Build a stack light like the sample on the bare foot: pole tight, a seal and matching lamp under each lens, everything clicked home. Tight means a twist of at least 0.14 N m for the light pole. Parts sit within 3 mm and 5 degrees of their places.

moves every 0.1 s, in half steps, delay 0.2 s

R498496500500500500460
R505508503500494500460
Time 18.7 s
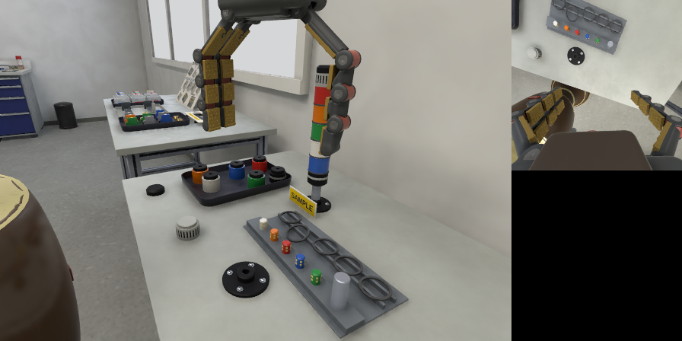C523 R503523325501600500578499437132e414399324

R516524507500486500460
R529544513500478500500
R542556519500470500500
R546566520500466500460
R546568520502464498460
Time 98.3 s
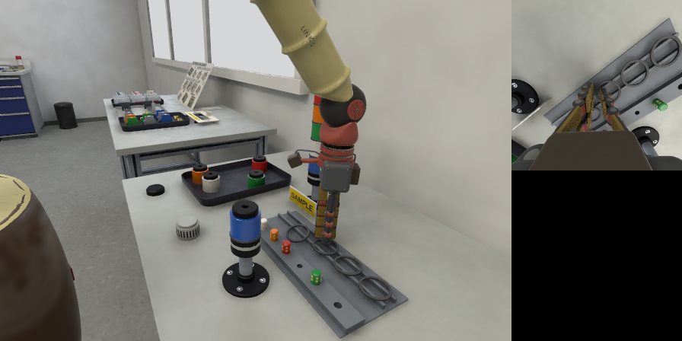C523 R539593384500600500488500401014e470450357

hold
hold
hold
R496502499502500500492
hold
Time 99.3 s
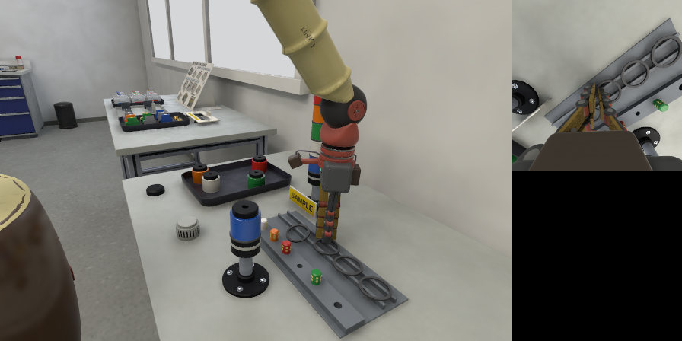C523 R539594384500600500488500401005e470450357

hold
R494488499
R494468499
R485440495502496500500
R469416485504490501500
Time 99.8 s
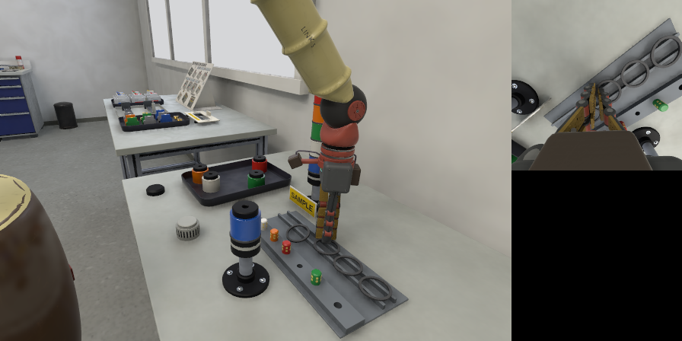C523 R539593384500600500488500401005e470448357

R451406476507486503500
R440406472507484503500
R434412469507484503500
R431414468507484503500
R429414466507484505500
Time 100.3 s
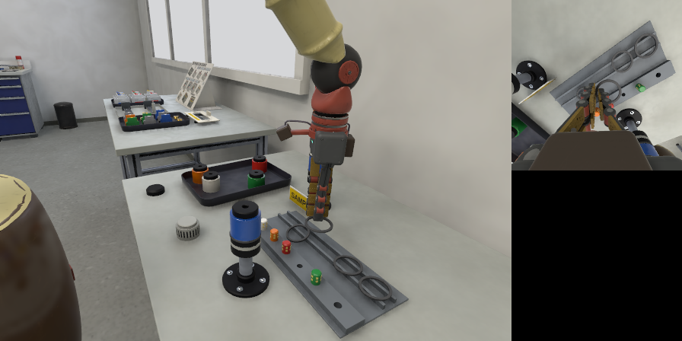C523 R529573379500600505497505400005e456430349

R427418464509482504500
R422424463511480504500
R418430462511478502500
R414444461513476502500
R411464459513474502500
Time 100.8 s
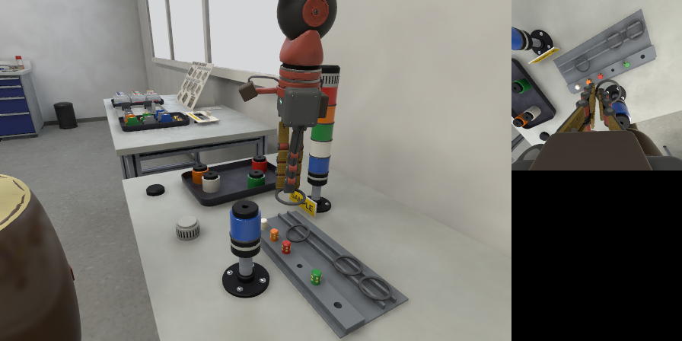C523 R512554370497599512513513402005e437413339

R425494465511476502500
R453522476507486503500
R478530490
R493518497
hold
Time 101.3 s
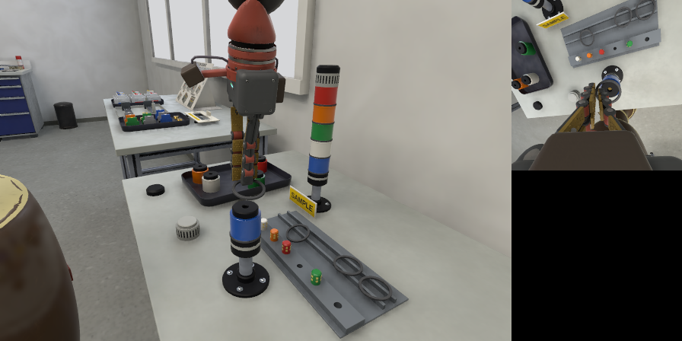C523 R495551362494598520529521406005e429409333

R496496499
hold
hold
hold
R498506498
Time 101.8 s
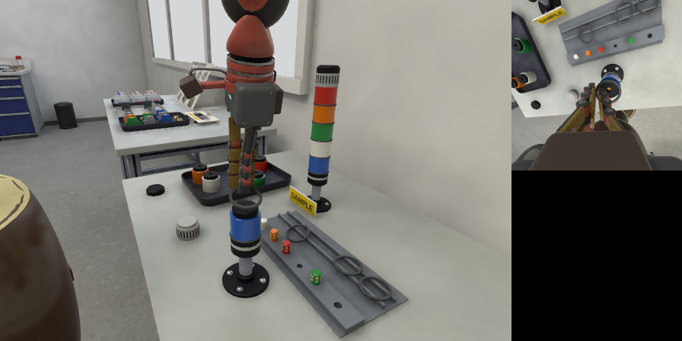C523 R495553362493598520529521407005e429409333

R497516496
R496520499
R496514503500500498510
R494504503500500498508
hold
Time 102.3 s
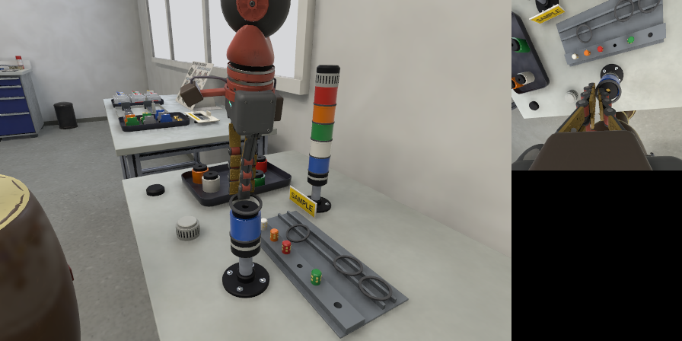C523 R495556362493598520528521406005e431411334

hold
R498498500
hold
R498496498
R498486498
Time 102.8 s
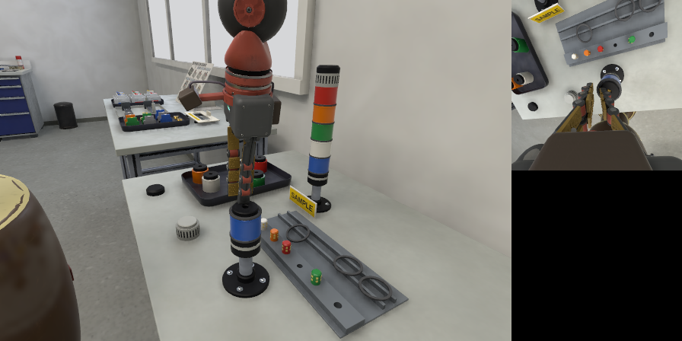C523 R494557362494598520529521406014e431411334

R498476498
R498470500
R498472500
R498480500
hold
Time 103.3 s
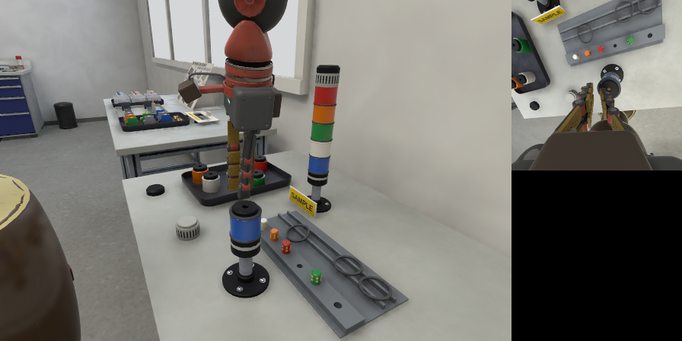C523 R494553362494598520529521406014e429409333

hold
hold
R499482506498502500500
R503470518498506500516
R511486539492516501500
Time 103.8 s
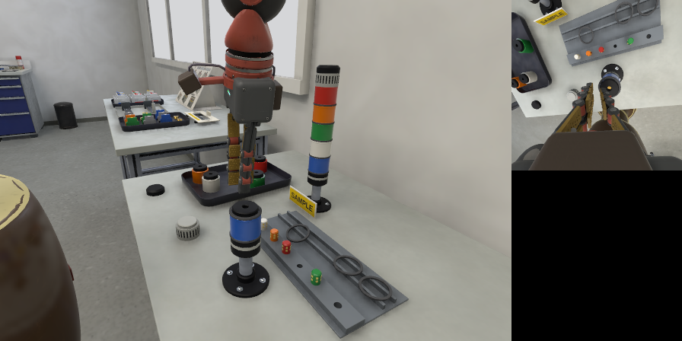C523 R495551362494598520529521406014e428408333

R516518556488526502500
R521544571484534501500
R524552577484536499500
R522554575486536499500
R521556571487536498500
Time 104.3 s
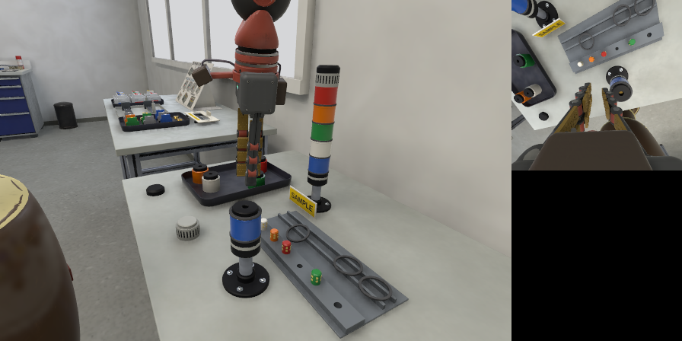C523 R499554375496599511509512401030e434412343

R519560562487536496500
R515566552487532496500
R509570539493520495500
R507572527
R502566512
